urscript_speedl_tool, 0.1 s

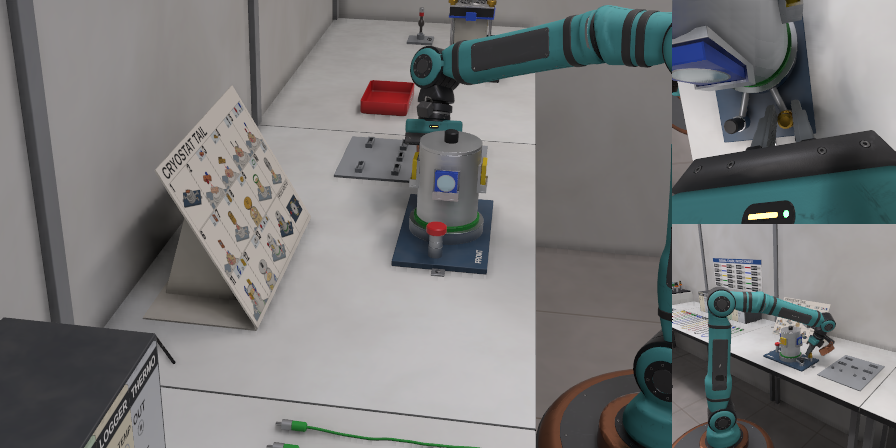R 194 771 1790, -5 89 -45, -99 0 11, 22. Camera 827, 0 44 90, 100 -1 0

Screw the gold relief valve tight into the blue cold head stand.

speedl(in_tool([-0.055, -0.016, -0.018, 0.00, 0.00, 0.00]), a=5)
rq_move(205)
